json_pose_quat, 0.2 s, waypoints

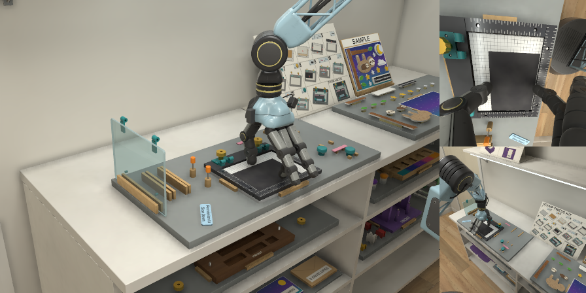R 607 278 911, -7 -2 -100, -96 -28 7, 82, tips 0 -54 176, 30 119 162, 0 52 178, -30 118 162. Base. Camera -283 802 1439, 83 -37 -43, -39 -92 3
{"arm": {"position": [0.607, 0.278, 0.911], "rotation": [0.029, 0.801, -0.597, -0.022], "gripper": 0.082, "thumb": [0.000, -0.054, 0.176], "index": [0.030, 0.119, 0.162], "middle": [0.000, 0.052, 0.178], "ring": [-0.030, 0.118, 0.162]}, "base": [0.000, 0.000, 0.000]}

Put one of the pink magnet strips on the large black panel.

{"arm": {"position": [0.607, 0.278, 0.914], "rotation": [0.032, 0.801, -0.597, -0.024], "gripper": 0.084, "index": [0.030, 0.124, 0.158], "middle": [0.000, 0.053, 0.179], "ring": [-0.030, 0.124, 0.157]}}
